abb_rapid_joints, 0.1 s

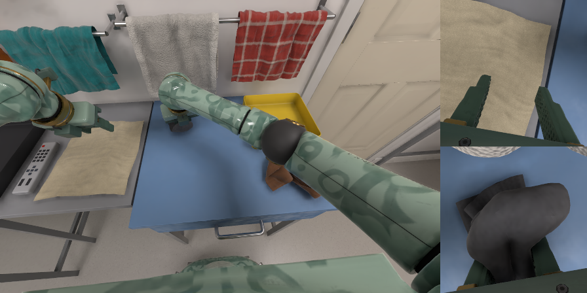R joints 73 -12 -66 52 63 -93 71, 617 95 819, 37 10 -93, 25 -97 -1, 31. L joints 69 66 -57 123 92 -101 84, 511 307 925, 43 0 -90, 1 -100 0, 52. Torso joints 259. Base. Head -5 55. Camera 172 -6 1282, 57 -5 -82, -9 -100 0
T_ROB_R: MoveAbsJ [73.5,-11.6,-65.6,52.2,63.4,-92.8,70.7], vmax, fine, tool0;
T_ROB_R: g_MoveTo 31.3;
T_ROB_L: MoveAbsJ [69.1,65.6,-57.0,122.6,92.3,-101.1,83.9], vmax, fine, tool0;
T_ROB_L: g_MoveTo 52.4;
Set_torso [258.7];
Set_base [0.0,0.0,0.0];
Set_head [-5.0,55.1];

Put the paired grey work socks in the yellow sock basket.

T_ROB_R: MoveAbsJ [73.5,-11.6,-65.6,51.9,63.4,-92.6,70.5], vmax, fine, tool0;
T_ROB_R: g_MoveTo 30.0;
